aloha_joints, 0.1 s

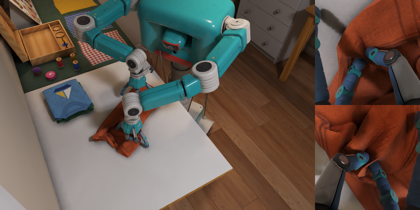R joints 87 30 -79 105 86 -84 63, 385 -35 41, 1 -1 -100, 87 49 1, 2, tips 0 -6 123, 75 0 122, 0 9 125, -75 0 122. L joints 92 22 -89 51 -79 74 47, 589 73 24, 3 -6 -100, 100 2 3, 3, tips 0 6 124, 75 0 122, 0 -11 124, -76 0 122. Torso joints 369. Base. Camera 1077 497 982, -55 -34 -76, -53 85 0
[1.601, 0.381, -1.554, 0.896, -1.371, 1.285, 0.819, 0.03, 0.000, 0.006, 0.124, 0.075, 0.000, 0.122, 0.000, -0.011, 0.124, -0.076, 0.000, 0.122, 1.525, 0.525, -1.384, 1.831, 1.495, -1.466, 1.098, 0.02, 0.000, -0.006, 0.123, 0.075, 0.000, 0.122, 0.000, 0.009, 0.125, -0.075, 0.000, 0.122, 0.369, 0.000, 0.000, 0.000]

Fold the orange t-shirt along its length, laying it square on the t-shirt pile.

[1.594, 0.377, -1.557, 0.891, -1.376, 1.279, 0.816, 0.00, 0.000, -0.004, 0.118, 0.075, 0.000, 0.122, 0.000, 0.004, 0.116, -0.075, 0.000, 0.122, 1.525, 0.525, -1.385, 1.831, 1.496, -1.466, 1.098, 0.00, 0.000, 0.002, 0.119, 0.075, 0.000, 0.122, 0.000, -0.006, 0.116, -0.076, 0.000, 0.121, 0.369, 0.000, 0.000, 0.000]
